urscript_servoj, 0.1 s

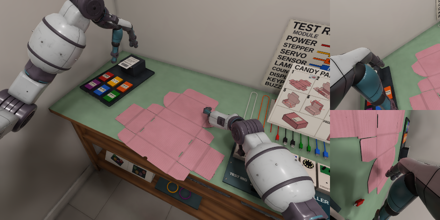R joints 70 41 -61 88 59 -26 -76, 887 -146 870, 86 -5 -50, -2 99 -14, 119, tips 21 -14 152, 30 130 154, 6 130 154. L joints 71 37 -20 102 39 -99 23, 793 313 1129, 0 0 -100, -100 0 0, 119, tips 21 14 152, 30 -130 154, 6 -130 154. Torso joints 491. Base. Camera 204 -183 1558, 62 31 -72, 46 -89 1
servoj([1.2142, 0.7182, -1.0708, 1.5359, 1.0312, -0.4604, -1.3348]) # right
rq_move(0) # right
set_thumb([0.021, -0.014, 0.152]) # right
set_index([0.030, 0.130, 0.154]) # right
set_middle([0.006, 0.130, 0.154]) # right
servoj([1.2348, 0.6428, -0.3492, 1.7792, 0.6828, -1.7303, 0.4092]) # left
rq_move(0) # left
set_thumb([0.021, 0.014, 0.152]) # left
set_index([0.030, -0.130, 0.154]) # left
set_middle([0.006, -0.130, 0.154]) # left
set_torso([0.491])
set_base([0.000, 0.000, 0.0000])

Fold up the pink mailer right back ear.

servoj([1.2305, 0.7086, -1.0599, 1.4910, 1.1989, -0.5590, -1.2577]) # right
set_middle([0.006, 0.130, 0.155]) # right
servoj([1.2356, 0.6427, -0.3488, 1.7789, 0.6832, -1.7305, 0.4092]) # left
